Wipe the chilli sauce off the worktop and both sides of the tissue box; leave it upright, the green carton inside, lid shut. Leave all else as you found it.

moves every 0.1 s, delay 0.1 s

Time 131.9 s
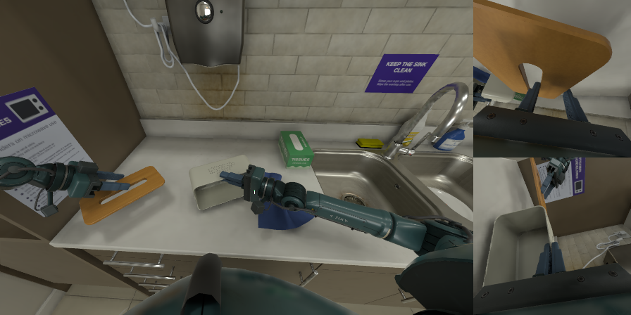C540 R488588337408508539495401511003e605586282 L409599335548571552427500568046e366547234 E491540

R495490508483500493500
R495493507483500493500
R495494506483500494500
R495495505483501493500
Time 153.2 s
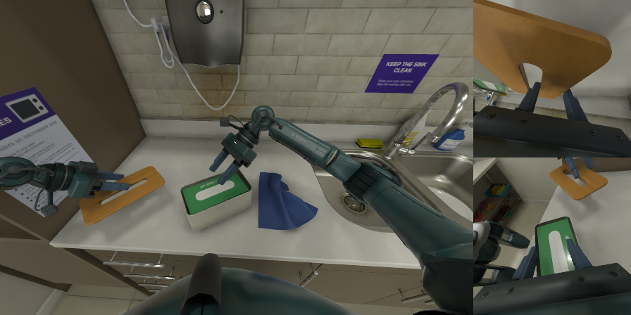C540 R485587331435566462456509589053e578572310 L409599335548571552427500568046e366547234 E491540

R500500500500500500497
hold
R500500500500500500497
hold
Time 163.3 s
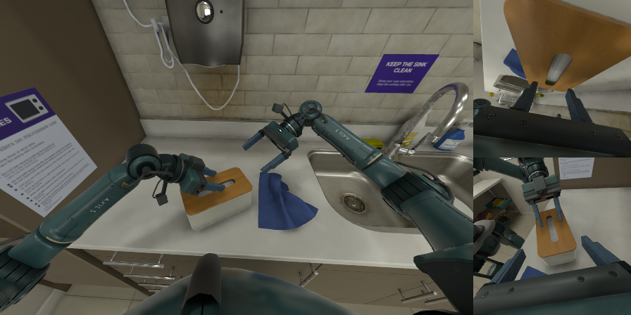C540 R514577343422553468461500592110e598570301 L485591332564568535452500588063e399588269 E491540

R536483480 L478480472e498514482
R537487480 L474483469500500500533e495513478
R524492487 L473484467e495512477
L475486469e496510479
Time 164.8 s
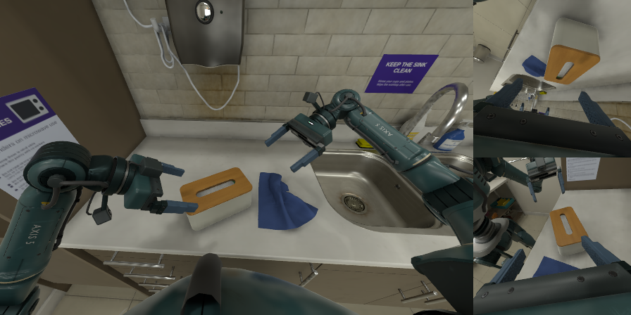C540 R529570334422553467461500592110e609567293 L470580313564568535452500588110e397595257 E491540

done
